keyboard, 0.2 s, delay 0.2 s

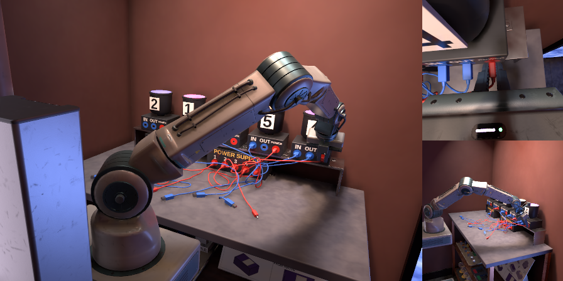R 414 357 989, 23 84 49, 91 0 -42, 12. Base. Camera 502, 2 30 95, 100 -6 0

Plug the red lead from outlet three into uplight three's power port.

> d1 s1 z18
